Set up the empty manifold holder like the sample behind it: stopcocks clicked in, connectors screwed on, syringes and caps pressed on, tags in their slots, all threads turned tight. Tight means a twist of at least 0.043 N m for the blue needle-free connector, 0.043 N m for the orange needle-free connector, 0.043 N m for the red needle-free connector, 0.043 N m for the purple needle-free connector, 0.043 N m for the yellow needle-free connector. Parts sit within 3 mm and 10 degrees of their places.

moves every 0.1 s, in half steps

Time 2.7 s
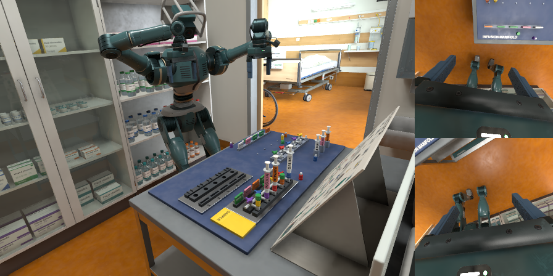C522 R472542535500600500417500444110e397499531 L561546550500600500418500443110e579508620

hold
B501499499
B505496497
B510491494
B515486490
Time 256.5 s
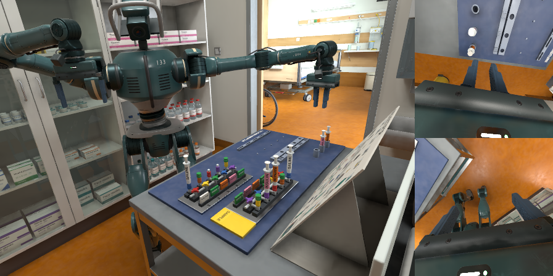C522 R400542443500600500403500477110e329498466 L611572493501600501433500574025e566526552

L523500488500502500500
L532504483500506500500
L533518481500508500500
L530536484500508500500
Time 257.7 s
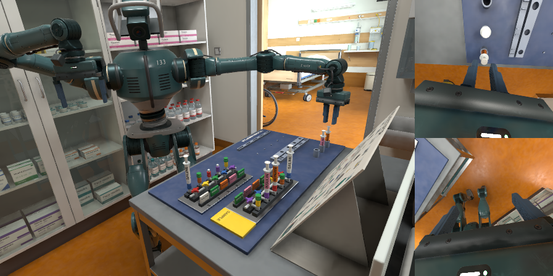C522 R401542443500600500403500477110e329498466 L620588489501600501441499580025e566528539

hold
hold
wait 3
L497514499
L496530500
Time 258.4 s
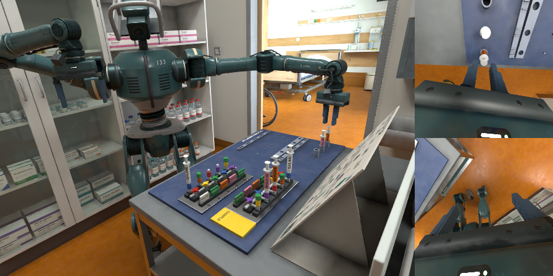C522 R401542443500600500403500477110e329498466 L620590489501600501441499580025e566528539

L497538499
L499536498
L499526498
L500514500
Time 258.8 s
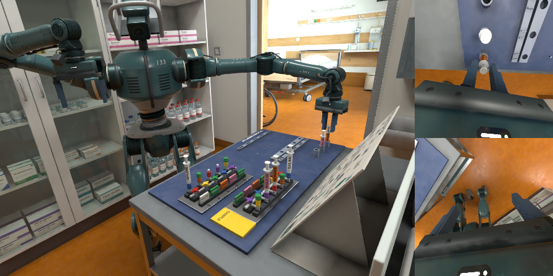C522 R401542443500600500403500477110e329498466 L620596488501600501441499580025e566530539

L500506500
hold
hold
L500500500500500500495
hold
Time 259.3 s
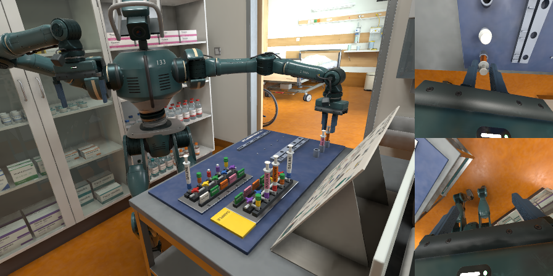C522 R401542443500600500403500477110e329498466 L620597488501600501441500580023e566530539

hold
L500500500500500500495
hold
L500500500500500500495
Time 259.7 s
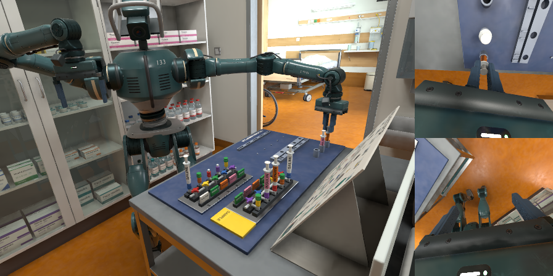C522 R401542443500600500403500477110e329498466 L620597488501600501441500580015e566530539

hold
hold
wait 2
L500494500
L500486500
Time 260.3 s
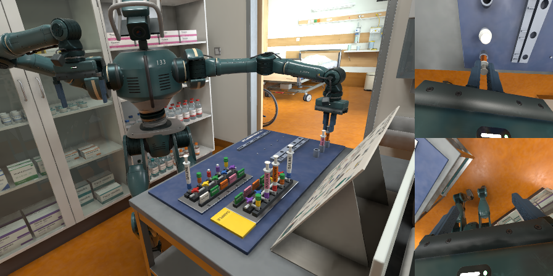C522 R401542443500600500403500477110e329498466 L620596488501600501441500580014e566530539

L501472502
L501458502
L498444501
L494432497
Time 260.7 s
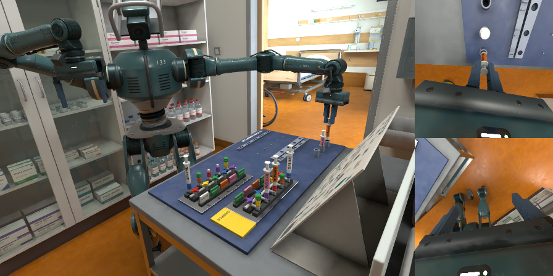C522 R401542443500600500403500477110e329498466 L620586488501600501441500580014e566528540

L479418491
L458410481
L429426468500502500500
L404450456
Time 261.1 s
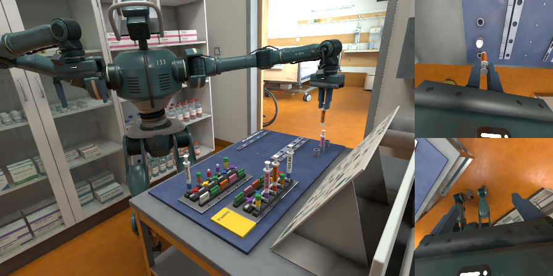C522 R401542443500600500403500477110e329498466 L608570483501600500441500581014e566525543

L392478449e499492507
L385494445501502502500e499492498
L382502444e499490485
L380502444501502502500
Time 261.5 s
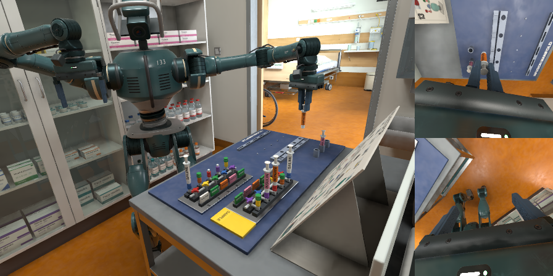C522 R401542443500600500403500477110e329498466 L587568473501600501442500581014e566523543

L380502444
L380502444499504503500
L382502443
L383500442
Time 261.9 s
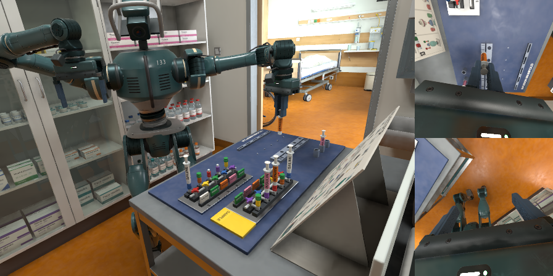C522 R401542443500600500403500477110e329498466 L559568459500600501444500583014e565521534

L382502444500502500500
L382500444500504500500e478478428
L382500444e471474423
L384500443498502501500
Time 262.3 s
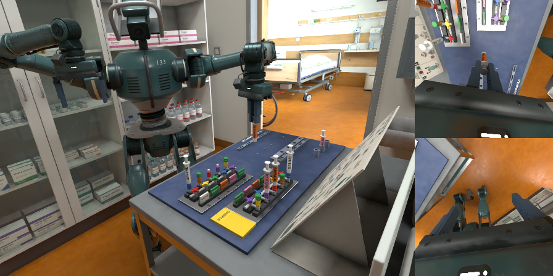C522 R401542443500600500403500477110e329498466 L537568448501600501445500584014e560516519

L384502443
L382502444499502503500
L385504445
L391510447500502500500
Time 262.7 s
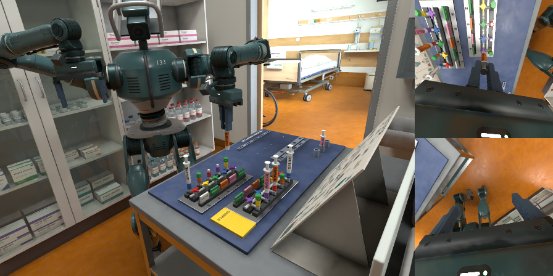C522 R401542443500600500403500477110e329498466 L509569435500600501446499584014e550514501

L406524455
L428538466498502501500
L458544479
L479540491
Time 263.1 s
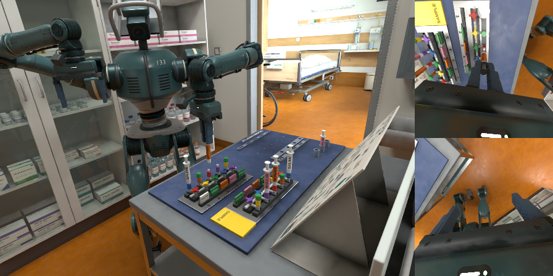C522 R401542443500600500403500477110e329498466 L496577428500600500447500585014e540516489

L493528495
L499516498
hold
L501502502
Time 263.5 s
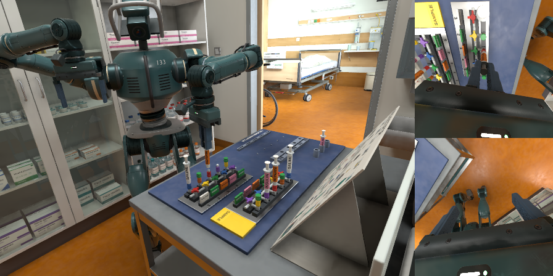C522 R401542443500600500403500477110e329498466 L495580428500600500447500585014e539518488

hold
hold
L502504499
L502508499
L500512500
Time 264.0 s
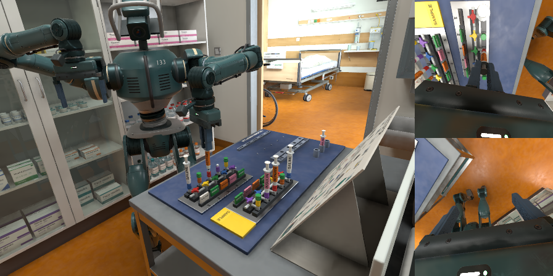C522 R401542443500600500403500477110e329498466 L496581428500600500447500585014e540519488

L500512500
L500514500
L500516500
L500518500e500500500
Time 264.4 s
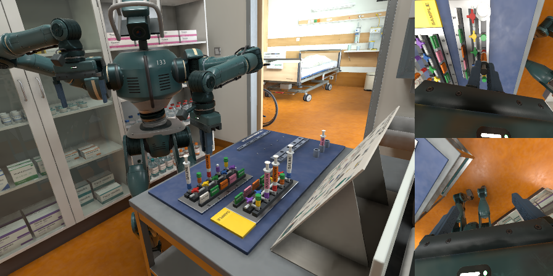C522 R401542443500600500403500477110e329498466 L496583428500600500447500585014e540520488

L500524500
L501532502
L503538501
L503540501
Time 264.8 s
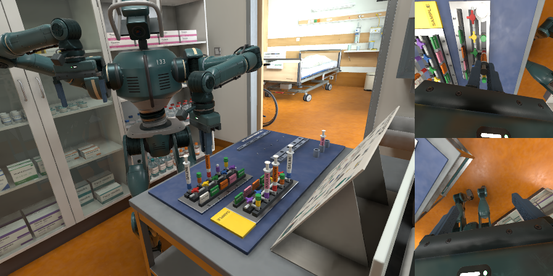C522 R400542444500600500403500477110e329498466 L495584428500600499447501585014e539519488

L503538501
L503528501
L503516501
L504506503
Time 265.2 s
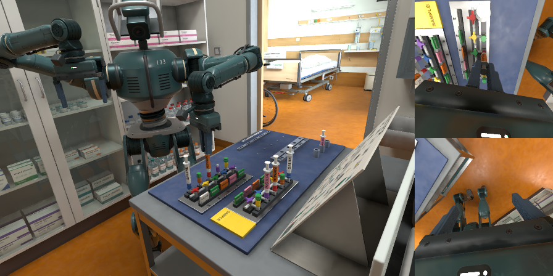C522 R400542444500600500403500477110e329498466 L495584428499600499447500585014e539519488

L504498503
hold
L501498502
hold
hold
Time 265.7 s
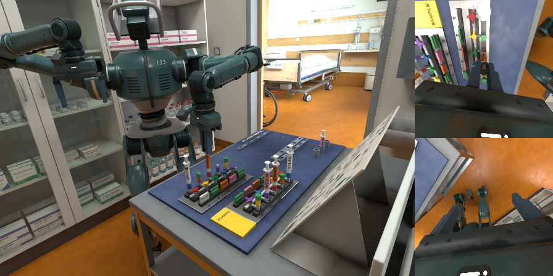C522 R401542443500600500403500477110e329498466 L496584428499600500447500585014e540519488

L500498500502500499510
L500498500502500499508
hold
hold
L500498500
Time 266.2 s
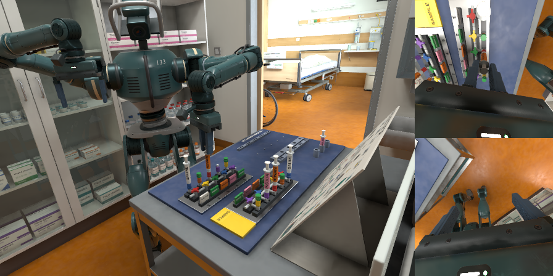C522 R401542443500600500403500477110e329498466 L496583428500600500447500585022e539519488

L500494500
L500486500
L500474500
L505464502
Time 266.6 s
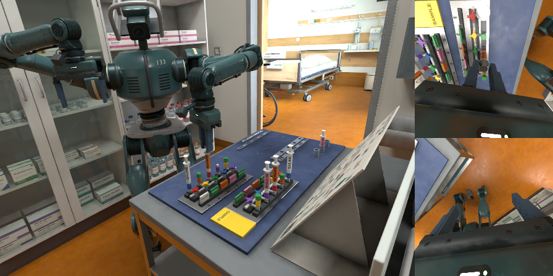C522 R401542443500600500403500477110e329498466 L496580428500600500447500585022e539518488

L527466513
L553476524
L582484536
L602490543
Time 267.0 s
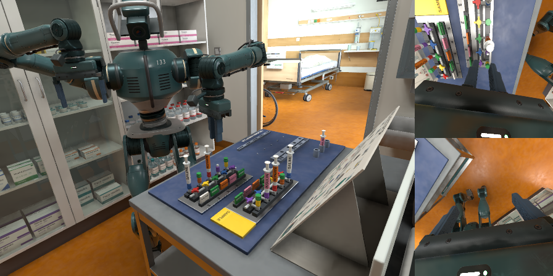C522 R401542443500600500403500477110e329498466 L506574433500600500447500585022e546516496

L614494549
L617496551500500500503
L619496550
L617498551e538506580
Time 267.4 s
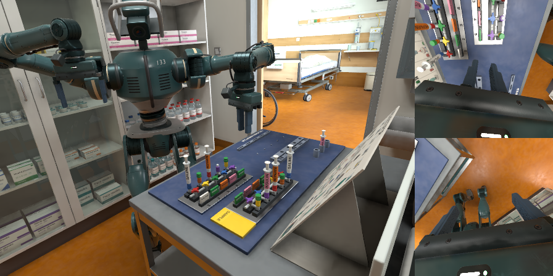C522 R401542443500600500403500477110e329498466 L528573442499600500447500585025e558518513

L617500551
L616500549
L619500550
L619500550
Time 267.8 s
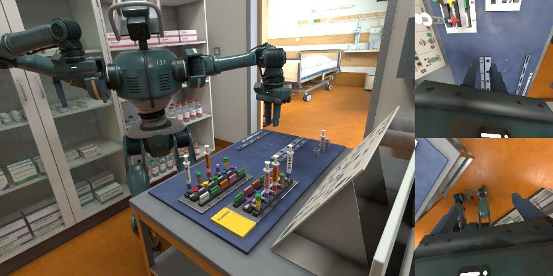C522 R401542443500600500403500477110e329498466 L553573453499600500447500585025e564521529

L617502551
L616506549
L617510551
L616514549
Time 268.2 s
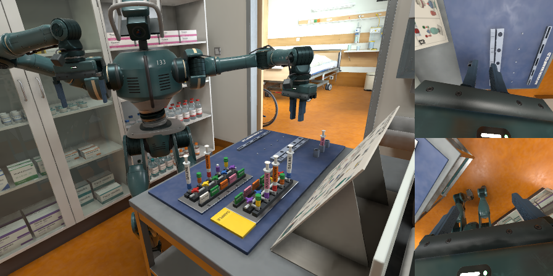C522 R401542443500600500403500477110e329498466 L581574466500600500447500585025e565524538

L614520549e501502515
L607524545
L592532537
L574540529
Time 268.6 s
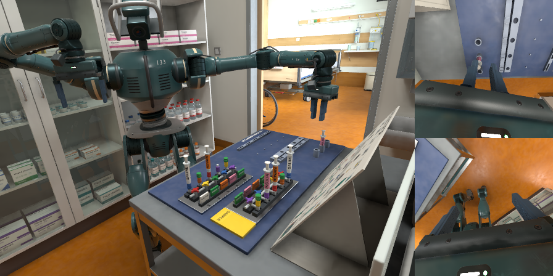C522 R401542443500600500403500477110e329498466 L604579476500600500447499585025e566525540

L548542518
L524538508
L508528503
L502516499
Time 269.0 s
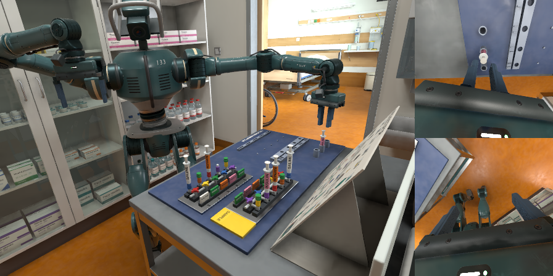C522 R401542443500600500403500477110e329498466 L610587478500600501447500585025e566527538

L500506500
hold
hold
L499514498
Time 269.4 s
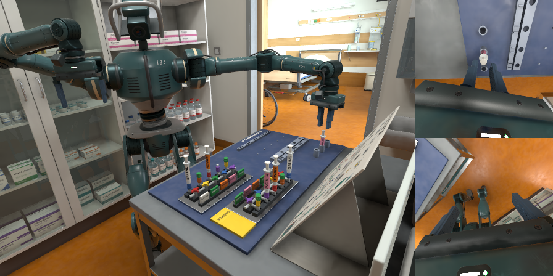C522 R401542443500600500403500477110e329498466 L610588479500600501447500585025e566527538

L498528496
L499538498
L499536498
L498526501
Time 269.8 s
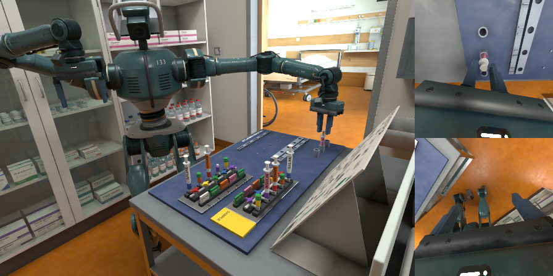C522 R401542443500600500403500477110e329498466 L610595478500600501447500585025e566529537

L500514500
hold
hold
L500500500
L500500500500500500495
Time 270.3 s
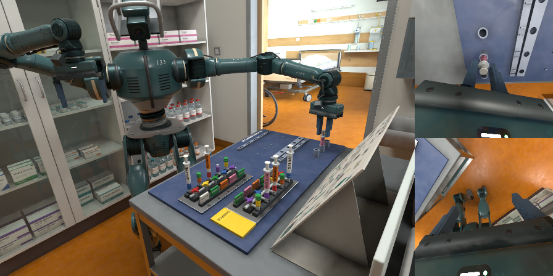C522 R401542443500600500403500477110e329498466 L610597478500600501447500585025e566529537

hold
hold
L500500500500500500495
hold
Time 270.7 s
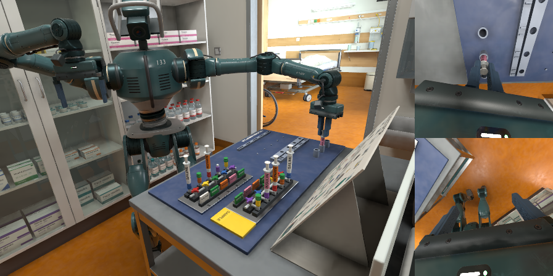C522 R401542443500600500403500477110e329498466 L610597478500600501447500585015e566529537

L500500500500500500495
hold
L500500500500500500496
L500500500500500500505
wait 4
L500494500
L500488500
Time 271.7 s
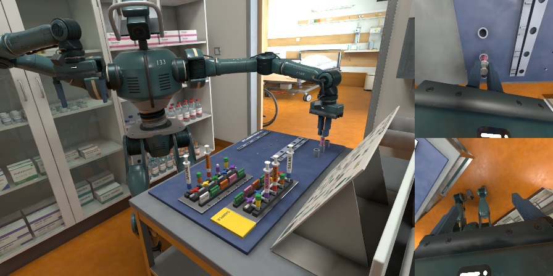C522 R401542443500600500403500477110e329498466 L610596478500600501447500585014e566529537

L500474500
L498460501
L495448498
L488444495
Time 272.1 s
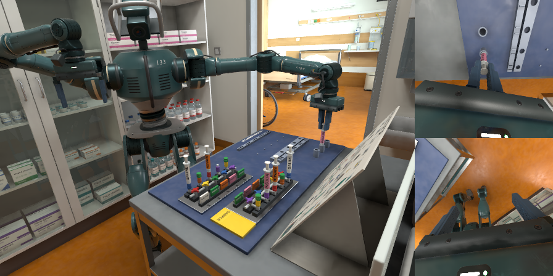C522 R401542443500600500403500477110e329498466 L610589478500600500447500585014e566527538

L460444485
L432448475
L406456464
L393468459e498484501
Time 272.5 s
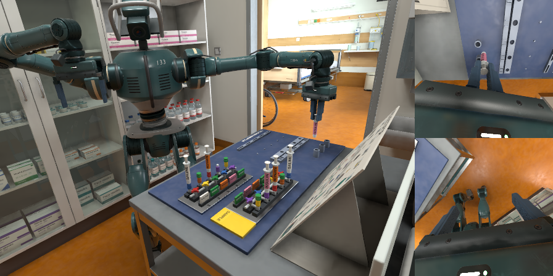C522 R401542443500600500403500477110e329498466 L597578473501600500447500585014e566525541

L385480457
L384486455
L383492453501500502500
L384496455
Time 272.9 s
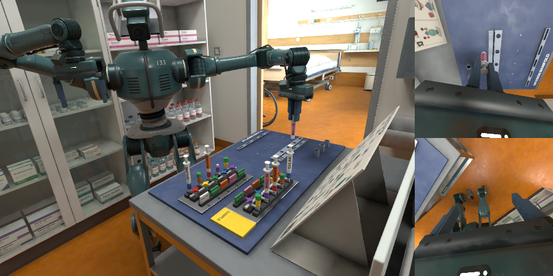C522 R401542443500600500403500477110e330498466 L572574463501600500447500585014e565523537

L384498455
L383500453
L383502453
L384502455e480480436
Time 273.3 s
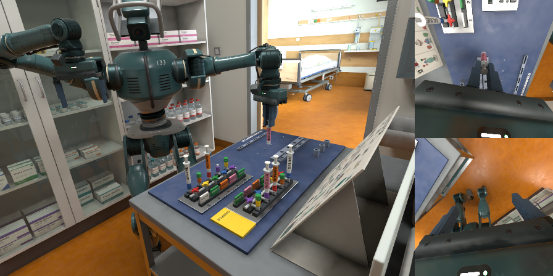C522 R401542443500600500403500477110e330498466 L551574454500600501447500585014e563521526

L384502455
L384502455
L386506456
L392508458
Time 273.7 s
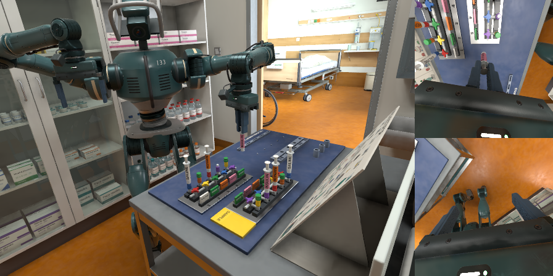C522 R401542443500600500403500477110e329498466 L523575443500600501447499585014e556517510

L406508464
L421510470
L443514478
L462518484
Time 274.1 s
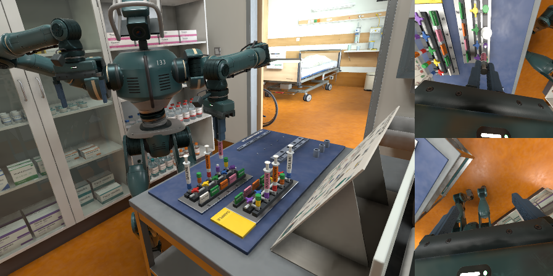C522 R401542443500600500403500477110e329498466 L505577437500600501447499585014e548517498

L483516493
L495510498
L500504500
hold
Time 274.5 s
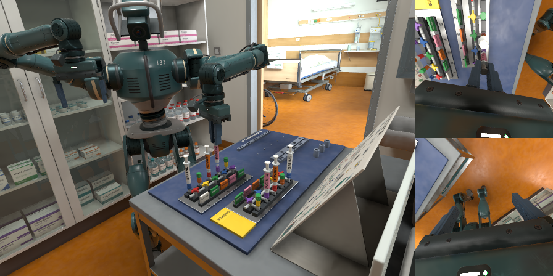C522 R401542443500600500403500477110e329498466 L503580436500600500447499585014e547518496

hold
L500504500
L500508500
L498510501
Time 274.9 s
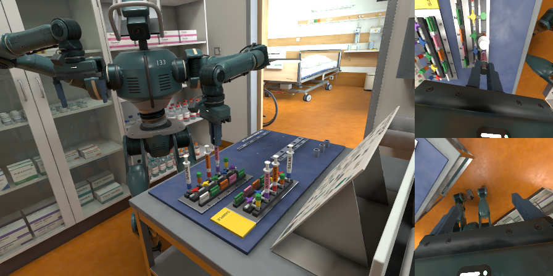C522 R401542443500600500403500477110e329498466 L503581436500600500447499585014e547518496

L498512501
L501514502
L503516501
L500520500
